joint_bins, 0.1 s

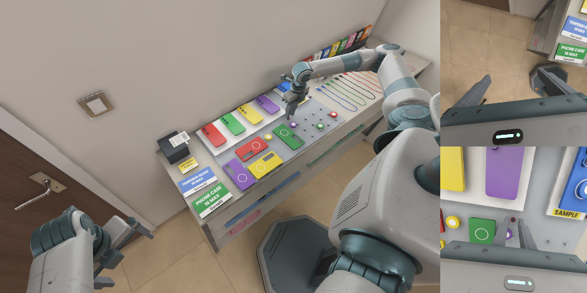R joints 66 76 -75 121 -99 86 -116, 463 -435 41, 0 0 -100, -33 -94 0, 26. L joints -29 126 22 101 119 -74 22, 541 481 253, 0 0 -100, 0 -100 0, 128. Torso joints 722. Base. Camera 270 375 866, 38 -43 -82, -81 -59 -6

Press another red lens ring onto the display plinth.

126 128 127 128 126 126 128 51 128 128 128 128 128 128 128 255 128 128 128 128
